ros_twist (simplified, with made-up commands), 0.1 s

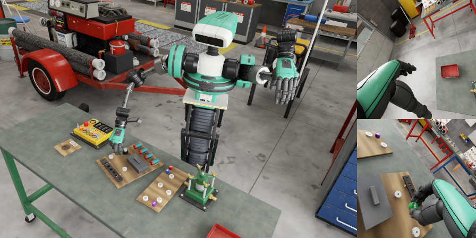R 445 -412 101, 1 0 -100, 100 2 1, 12, tips 15 34 124, 24 60 126, 5 60 125, -10 43 56, -22 41 51. L 537 288 643, 0 0 -100, -99 -12 0, 96, tips 15 12 123, 21 -106 124, 4 -106 125, -13 -107 122, -28 -104 102. Base. Camera 1516 68 1103, -82 -13 -55, -20 98 7

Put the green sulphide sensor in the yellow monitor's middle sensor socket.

right_twist: {linear: {x: -0.114, y: -0.199, z: 0.025}, angular: {x: 0.01, y: -0.04, z: -0.26}}
right_gripper: {position: 0.000}
right_thumb: {thumb_x: 0.000, thumb_y: 0.000, thumb_z: 0.000}
right_index: {index_x: 0.000, index_y: 0.000, index_z: 0.000}
right_middle: {middle_x: 0.000, middle_y: 0.000, middle_z: 0.000}
right_ring: {ring_x: 0.000, ring_y: 0.000, ring_z: 0.000}
right_little: {little_x: 0.000, little_y: 0.000, little_z: 0.000}
left_twist: {linear: {x: 0.000, y: 0.000, z: 0.000}, angular: {x: 0.00, y: 0.00, z: 0.00}}
left_gripper: {position: 0.096}
left_thumb: {thumb_x: 0.000, thumb_y: 0.000, thumb_z: 0.000}
left_index: {index_x: 0.000, index_y: 0.000, index_z: 0.000}
left_middle: {middle_x: 0.000, middle_y: 0.000, middle_z: 0.000}
left_ring: {ring_x: 0.000, ring_y: 0.000, ring_z: 0.000}
left_little: {little_x: 0.000, little_y: 0.000, little_z: 0.000}
cmd_vel: {linear: {x: 0.000, y: 0.000}, angular: {z: 0.00}}
